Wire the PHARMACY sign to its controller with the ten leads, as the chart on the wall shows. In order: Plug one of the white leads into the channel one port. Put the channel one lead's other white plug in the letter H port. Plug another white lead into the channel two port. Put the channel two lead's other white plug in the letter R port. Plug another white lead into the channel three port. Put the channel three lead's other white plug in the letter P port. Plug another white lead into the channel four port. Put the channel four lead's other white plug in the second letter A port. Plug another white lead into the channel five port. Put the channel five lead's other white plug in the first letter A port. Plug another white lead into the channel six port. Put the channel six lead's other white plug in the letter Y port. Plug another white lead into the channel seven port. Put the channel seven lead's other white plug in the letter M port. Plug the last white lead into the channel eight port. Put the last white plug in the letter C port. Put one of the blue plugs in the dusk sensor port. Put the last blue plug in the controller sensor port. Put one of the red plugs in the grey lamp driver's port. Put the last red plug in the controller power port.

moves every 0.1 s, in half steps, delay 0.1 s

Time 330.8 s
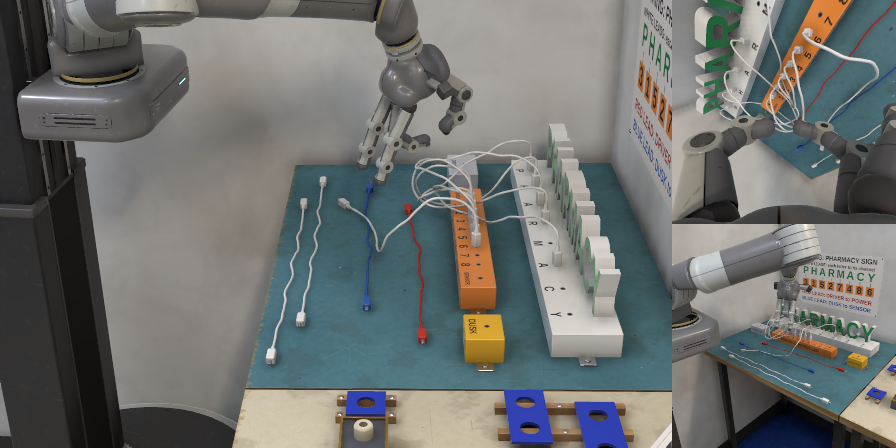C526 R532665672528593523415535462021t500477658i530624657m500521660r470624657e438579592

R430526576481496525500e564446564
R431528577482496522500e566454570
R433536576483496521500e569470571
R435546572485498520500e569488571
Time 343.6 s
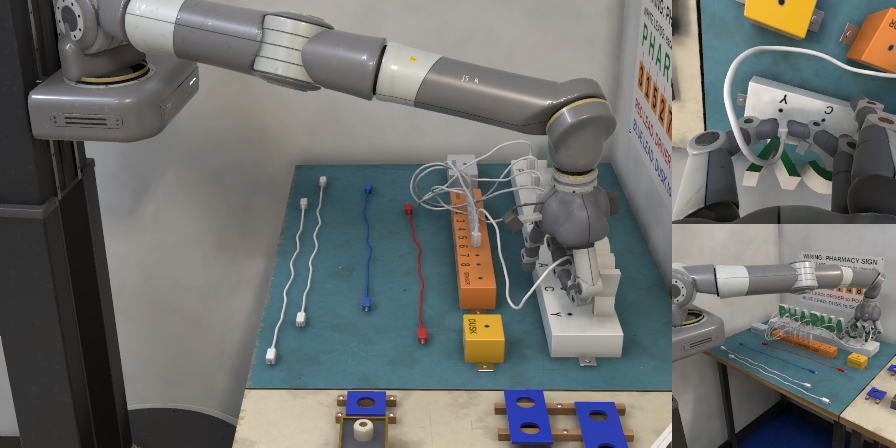C526 R576696592505600507482494598006t500483657i530595676m500512659r470594676e480610617

R500498500
hold
hold
R500500500
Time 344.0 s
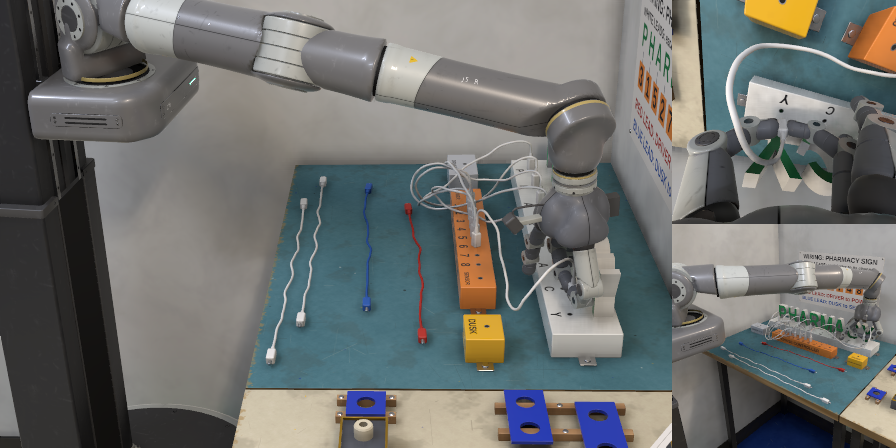C526 R576696592505600507482495598006t500483657i530595676m500512659r470594676e480610617

Ri500512494m500474484r500509496
Ri500516491r500516491
Ri500516491r500516491
Ri500515490m500474483r500515490
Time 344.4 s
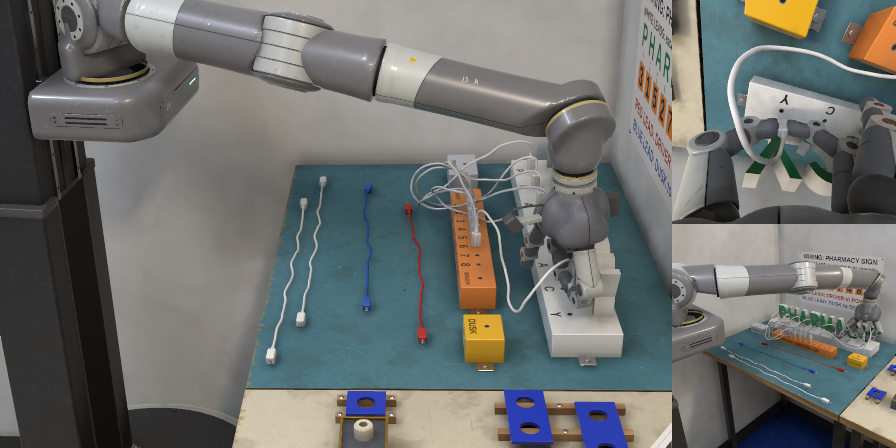C526 R576696592506600506482495598006t500483657i530607670m500512660r470605670e480610617

Ri500513490r500513491
Ri500507494r500511492
Ri500505495r500508494
Ri500505495r500506495
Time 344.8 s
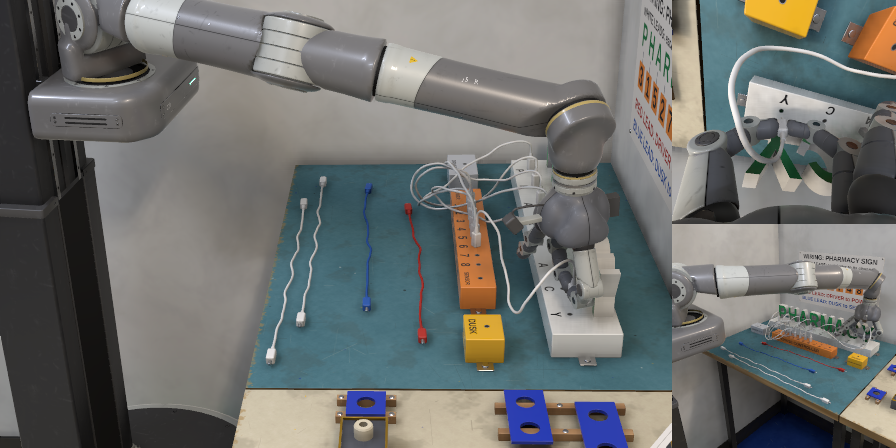C526 R576696592506600507482495598006t500482657i530620661m500512660r470621660e480610617

hold
hold
R497510500
R493522498500502503500
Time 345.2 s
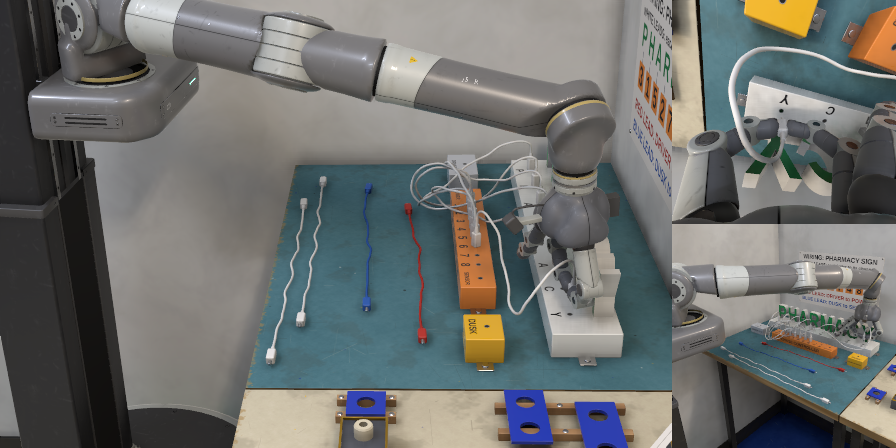C526 R576696592506600507482495598006t500482657i530619662m500512660r470625656e480610617

R494524499
R500518500
R499508498500500500500
hold
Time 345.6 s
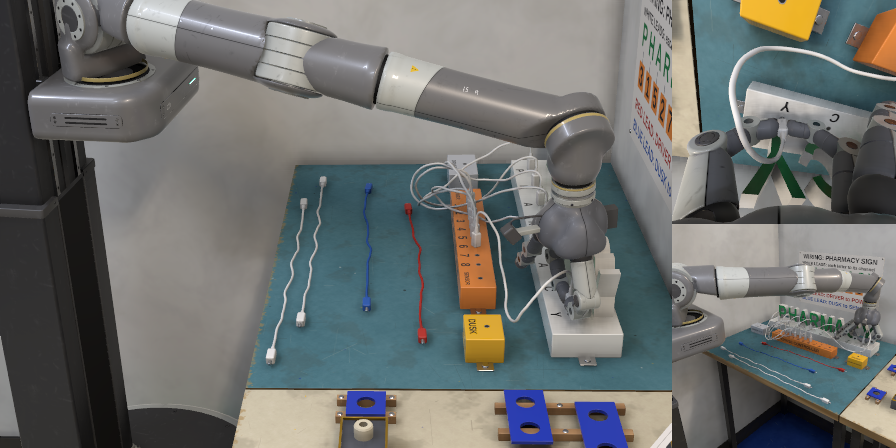C526 R576700592504600506483494598006t500482657i530620662m500512660r470625656e481613618

R500504500
hold
R500504500
R500512500
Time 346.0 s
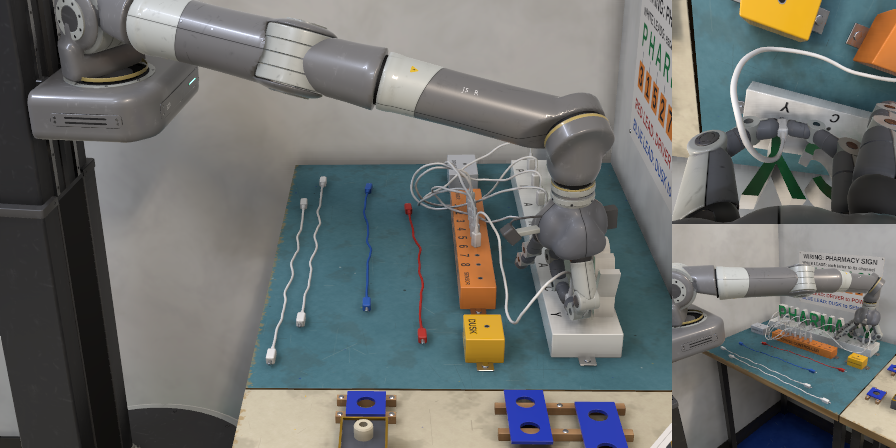C526 R576700592504600507483494598006t500483657i530620662m500512659r470625656e481613618

R500520500
R500524500
R500528500
hold
